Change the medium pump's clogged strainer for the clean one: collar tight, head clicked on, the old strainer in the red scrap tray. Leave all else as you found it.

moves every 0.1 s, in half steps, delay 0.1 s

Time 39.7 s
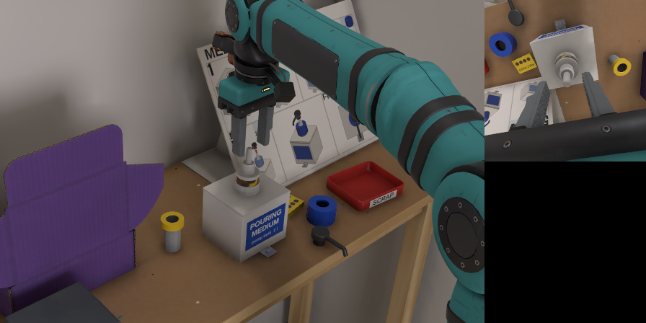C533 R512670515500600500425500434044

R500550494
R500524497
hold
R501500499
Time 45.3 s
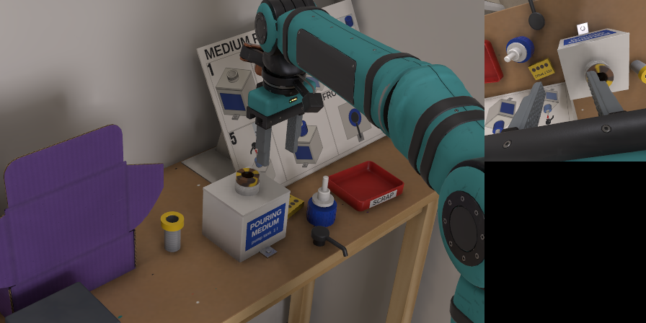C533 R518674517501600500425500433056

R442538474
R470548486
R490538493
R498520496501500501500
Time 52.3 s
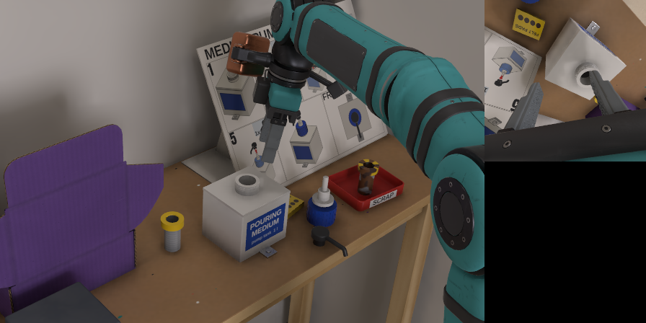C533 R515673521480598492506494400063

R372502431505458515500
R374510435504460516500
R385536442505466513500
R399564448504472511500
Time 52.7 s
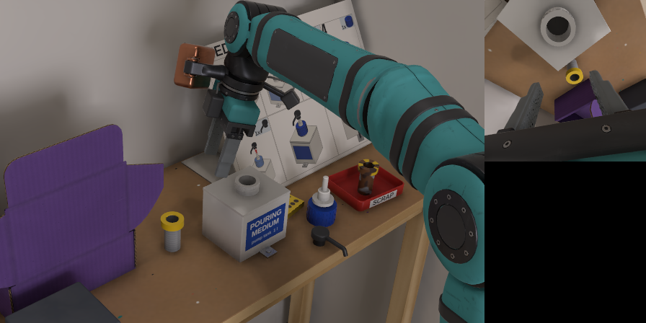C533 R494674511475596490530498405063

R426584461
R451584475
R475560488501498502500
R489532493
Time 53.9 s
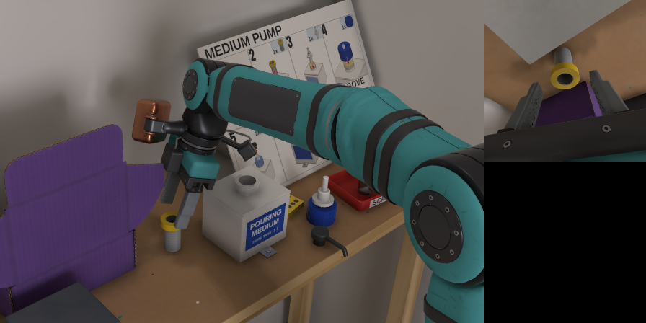C533 R481696505473596489537500407063

R496512495
hold
hold
R501498497500500500467
hold
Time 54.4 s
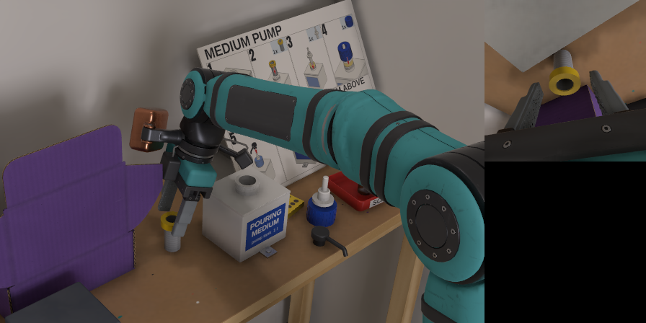C533 R481697505473596489537500407058

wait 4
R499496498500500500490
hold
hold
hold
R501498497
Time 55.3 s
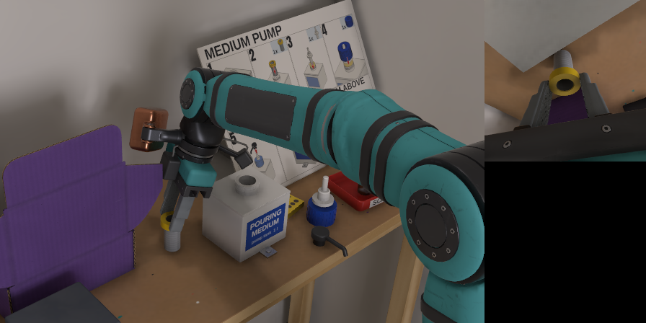C533 R481698505473596489537500407038

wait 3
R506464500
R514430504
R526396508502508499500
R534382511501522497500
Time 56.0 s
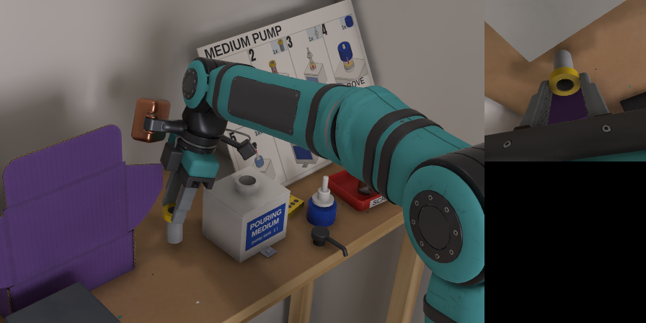C533 R483689506473596489536500407038

R538376516500554494500
R544380519501584491500
R561396522500608491500
R580416525504618495490
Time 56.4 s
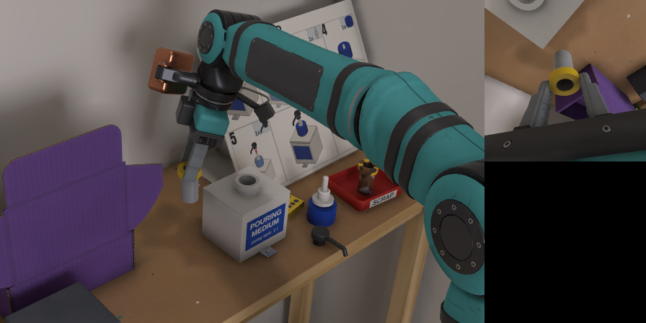C533 R490669509474597500497499400038

R599444528506618501490
R609472528506612505490
R596500523506590506500
R573518516504564506500
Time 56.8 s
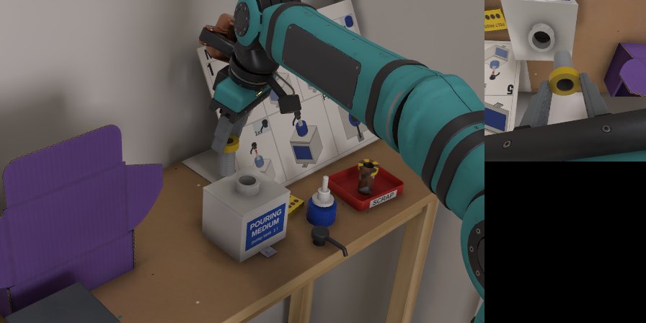C533 R507663514478596517437500422038

R541520508504536503500
hold
hold
hold
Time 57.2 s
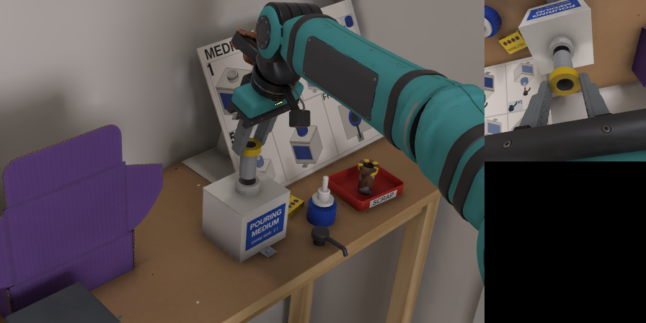C533 R512666515480595522425500433038

hold
R500504496
R502512496
R502520496
R500524498
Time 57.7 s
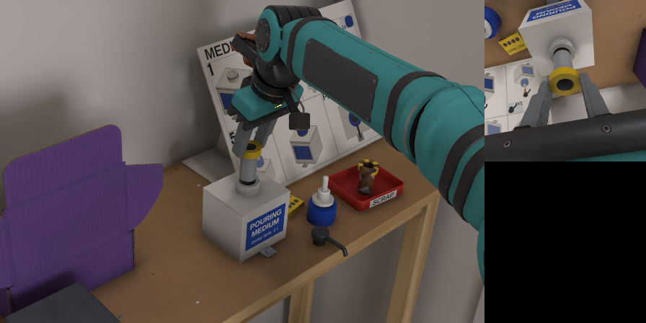C533 R512668515480595522426500433038

R500536498
R500550498
R500558496
R500554498
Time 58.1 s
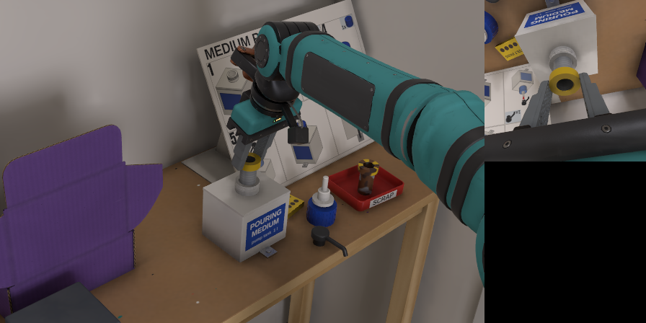C533 R512675515480595522426500433038

R500536498
R500518498
hold
hold
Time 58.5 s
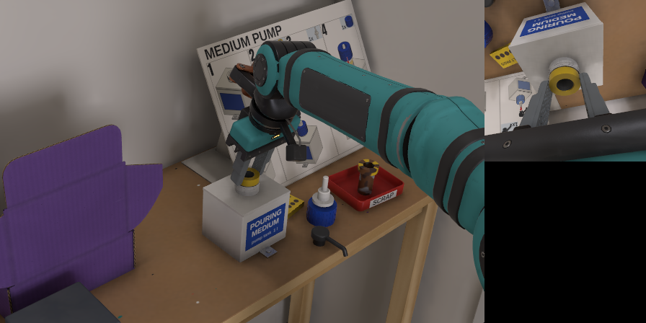C533 R512680515480595522426500433038

hold
R500498498500500500515
hold
hold
hold
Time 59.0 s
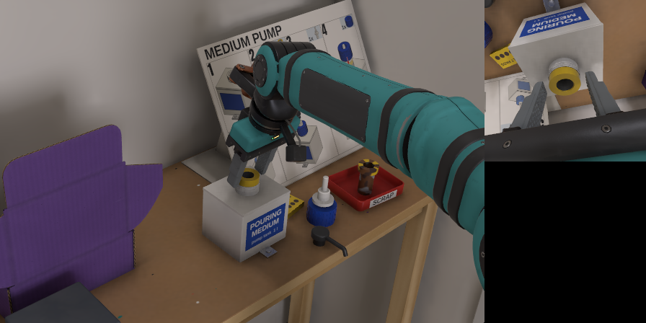C533 R512681515480595522426500433053

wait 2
R508468500500500498500
R520442504496500496492
R556442519490500492500
R593464534484500486500
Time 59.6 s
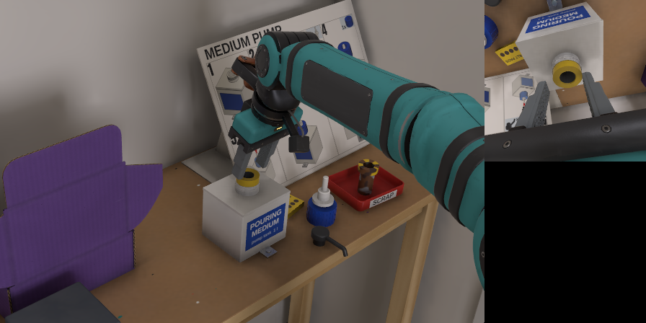C533 R515674516482596520426500433045

R622488546479500481500
R633500549476500477500
R633516547476500477500
R623536543477500478500
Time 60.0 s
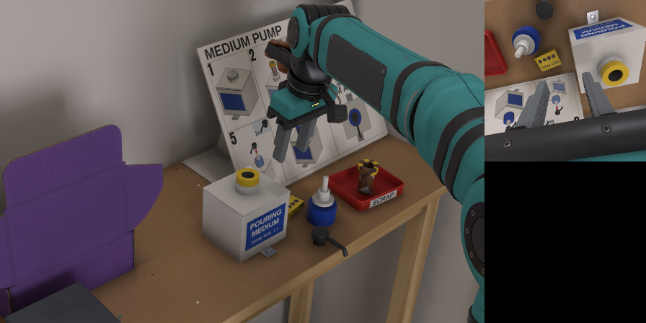C533 R535674524492599508426500433045

R592560531483500484500
R555572517
R525558507496500495500
hold
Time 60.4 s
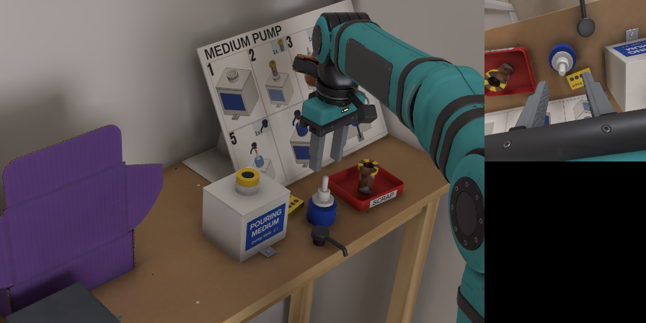C533 R547685529499600500426499433045

hold
hold
hold
R500524497
R500552497
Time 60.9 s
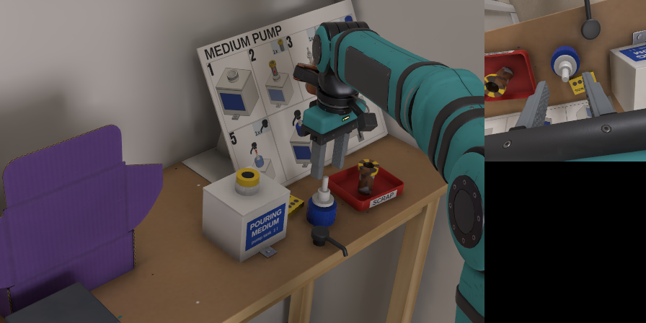C533 R548686529500600500426500433045

R500574497
R500572497
R501548496
R500522497
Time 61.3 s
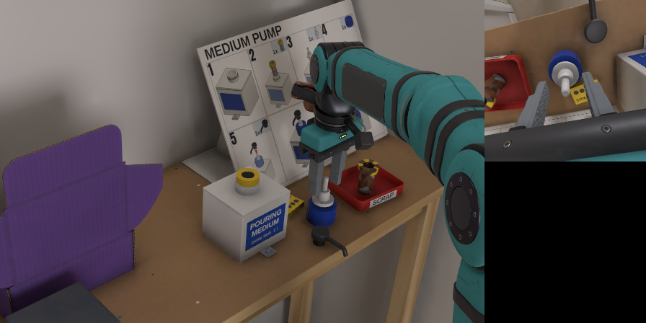C533 R548698529500600500426500433045

hold
hold
R501498499500500500469
hold
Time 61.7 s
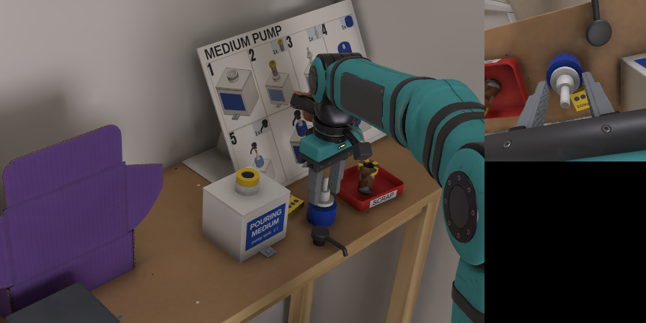C533 R548699529500600500426500433034

hold
R500496497
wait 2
R500462497
R500424497500500500490
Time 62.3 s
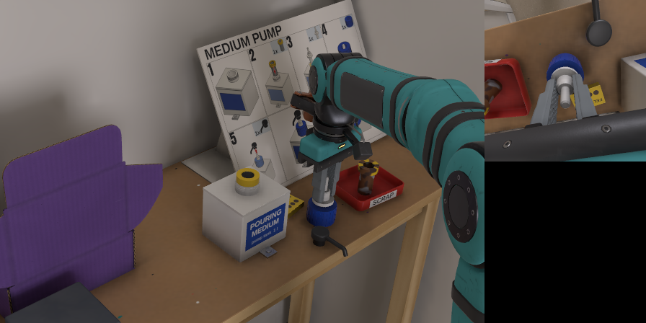C533 R548699529500600500426500433021

R500388497
R500372497
R494366495
R481368491
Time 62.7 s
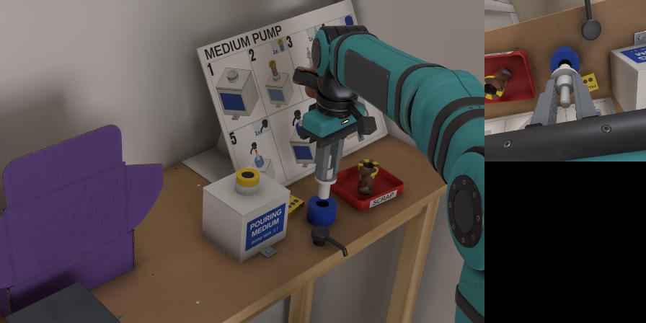C533 R548682529500600500426500433020

R452384479
R425408467
R400440455
R384468449
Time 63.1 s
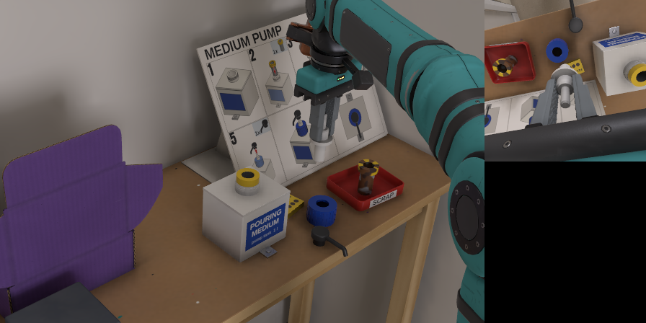C533 R539663526500600500426500433020

R377486447
R379496448
R401510457
R429520467
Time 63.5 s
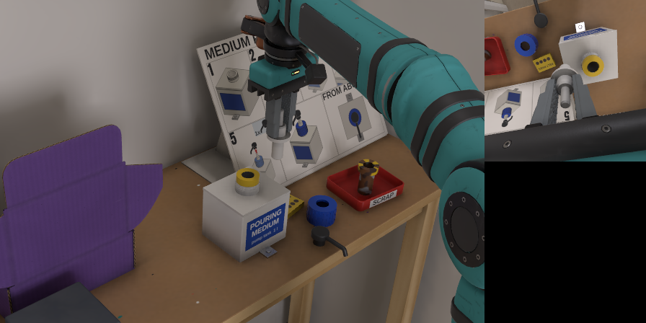C533 R519661518500600500426500433020

R461520480
R483512489
hold
hold
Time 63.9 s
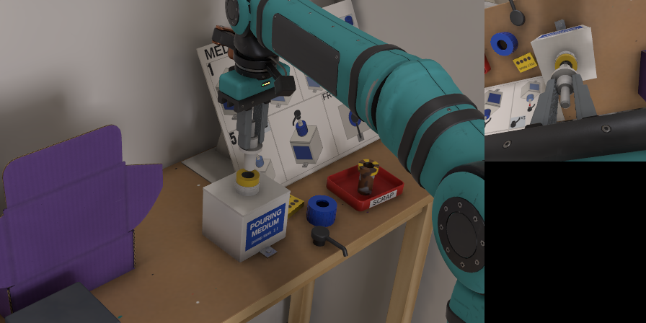C533 R512664515500600500426500433020

hold
R501504499
R501512499
R501516499
R500518497
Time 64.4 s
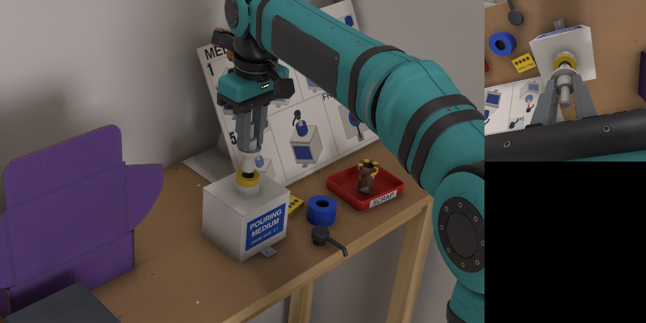C533 R512666515500600500426500433020

R500528497
R500540497
R500548497
R500546497
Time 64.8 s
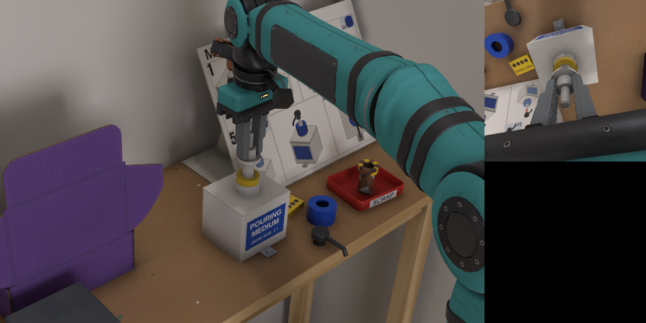C533 R512671515500600500426500433020

R500530497
hold
hold
hold
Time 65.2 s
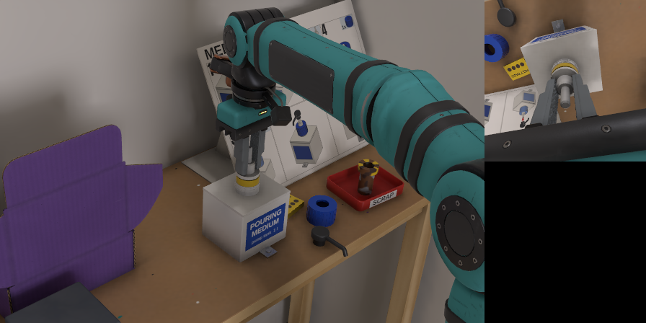C533 R512676515500600500426500433020

R500498497500500500524
hold
hold
hold
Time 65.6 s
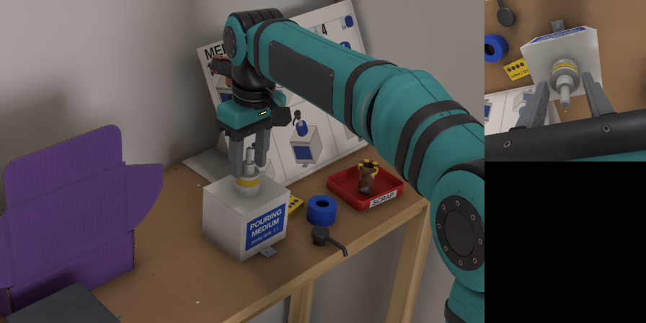C533 R512677515500600499426500433044

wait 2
R503464497503500500526
R504432498
R521410506
R543416514500500500500
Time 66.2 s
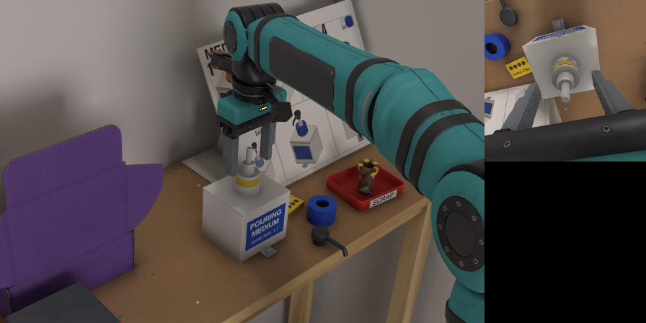C533 R513670515500600501426500433070

R576444529
R598472537
R613498544
R616514544
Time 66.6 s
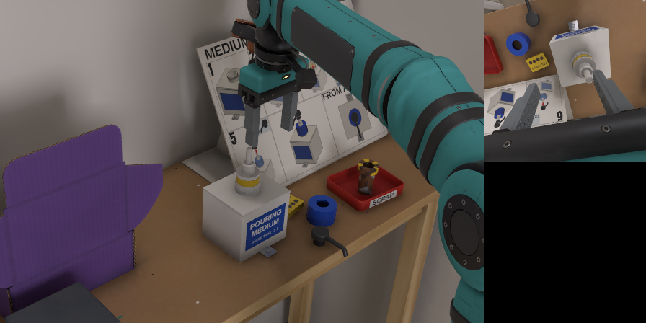C533 R527662521499600500426500433070

R606540540
R591566533
R570594524
R549610517
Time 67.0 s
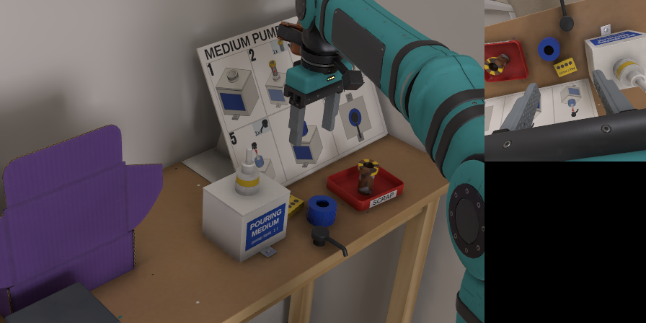C533 R542669527499600500426499433070

R530620508
R519620503
R510610501
R504592498
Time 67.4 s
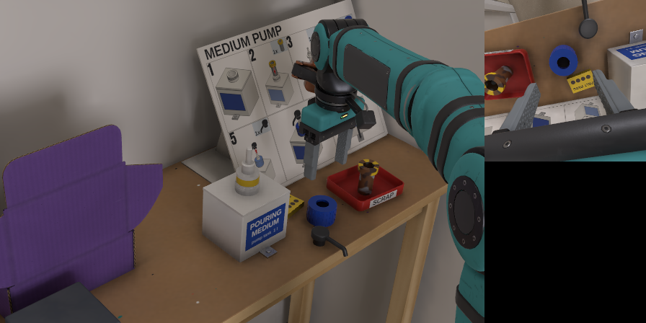C533 R547689529500600500426500433070

R501558499
hold
hold
hold
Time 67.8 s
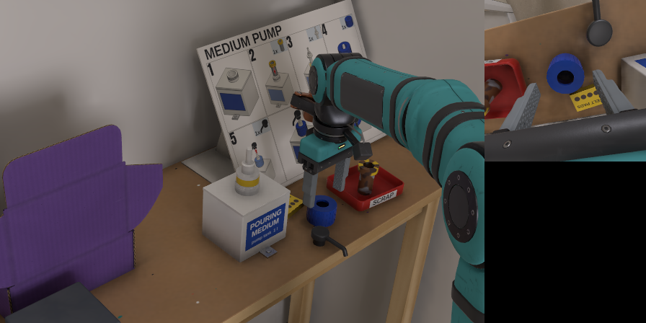C533 R548700529500600500426500433070

hold
R500518497
R500538497
R500552497
R500552497
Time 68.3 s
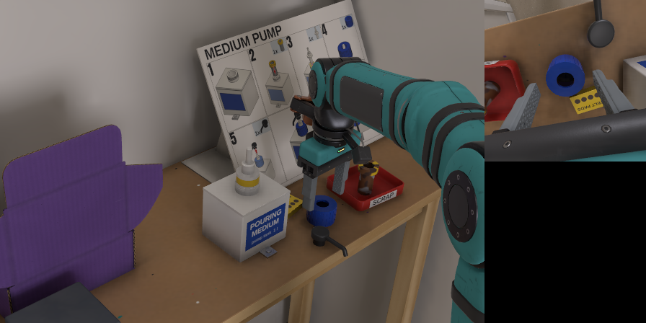C533 R548703529500600500426500433070

R500534497
R500516497
hold
hold
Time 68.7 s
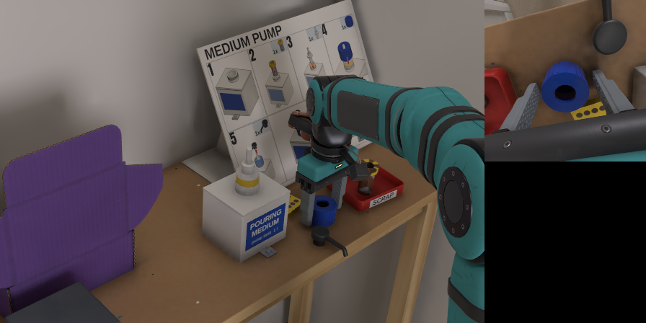C533 R548709529500600500426500433070

R500498497500500500470
hold
hold
hold
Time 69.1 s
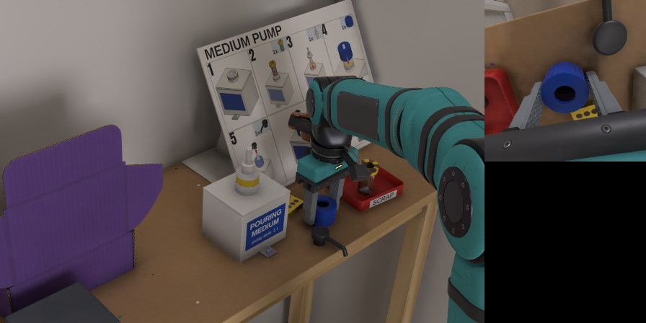C533 R548709529500600500426500433050

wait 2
R501460499
R501422499
R500384497
R500370497500494500500
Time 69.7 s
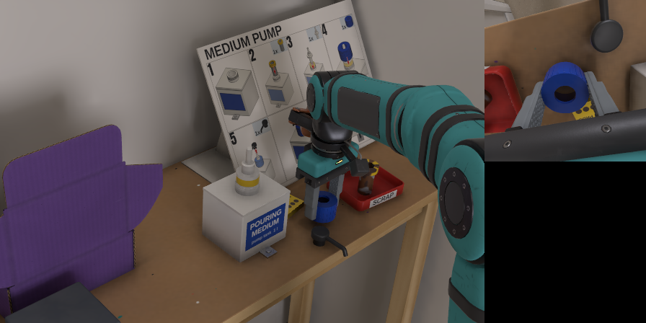C533 R548702529500600500426500433050

R498366496500460500500
R496370496500420500500
R490378493500386500500
R483388491500372500500
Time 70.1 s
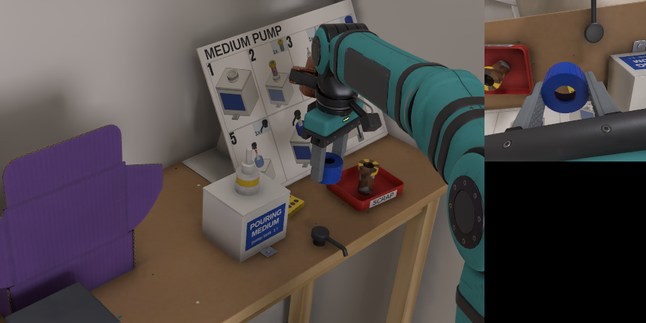C533 R547678529500600501454500411050

R473400487498366501500
R461412482498364501500
R448428474498362500500
R431444468500362500500
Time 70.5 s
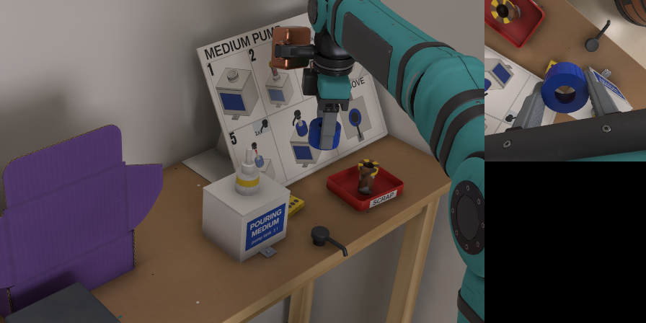C533 R541663526500600500531500405050

R414462461500362500500
R399480455499364502500
R388492454499364501500
R388498454498368501500
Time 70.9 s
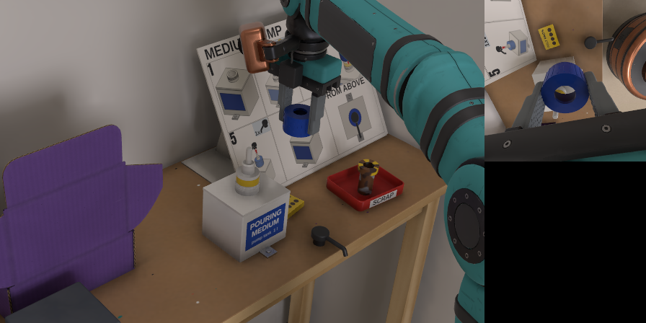C533 R528659521500600500585500447050

R410512461500382500500
R437522471500402500500
R467522485500436502500
hold
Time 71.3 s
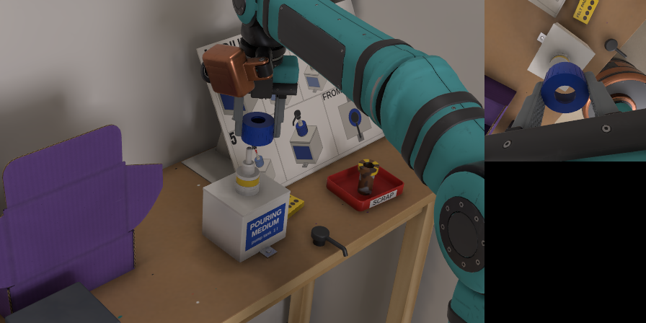C533 R513661515500600501599500511050

R497502495
R501498496500498500500
hold
hold
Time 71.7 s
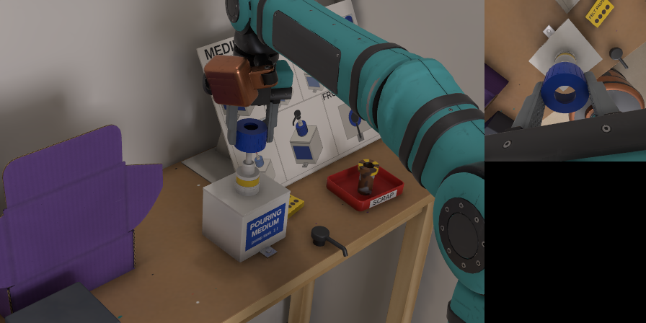C533 R512662515500600500598500519050

R500522498
R501548496
R501568496
R501568496
R501560496
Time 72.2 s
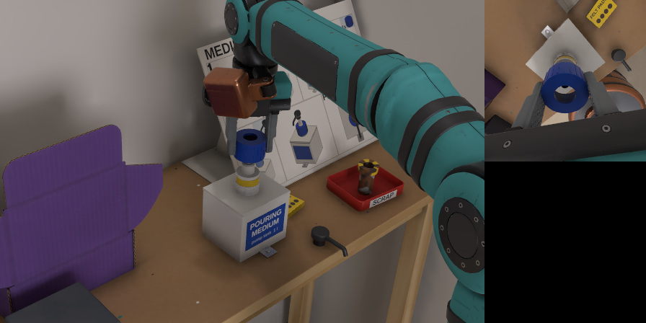C533 R512670515500600500598500519050

R500550498
R500540498
R500530498
R501518496
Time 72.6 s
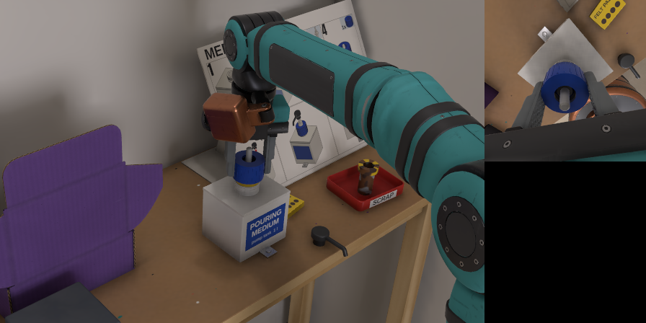C533 R512679515500600500598500519050

hold
hold
hold
R500500498500546500500
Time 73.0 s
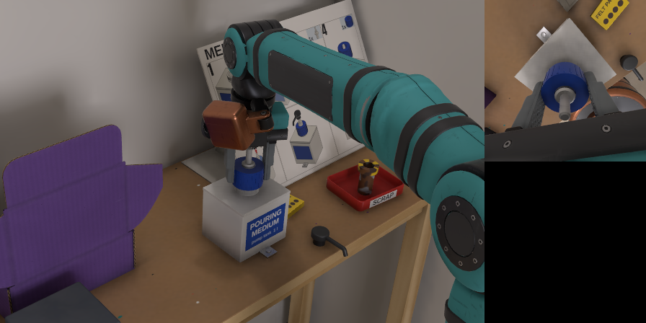C533 R512681515500600500598500519050

R500500498500592500500
R500500498500628500500
R500500498500640500500
R502500498500642500500
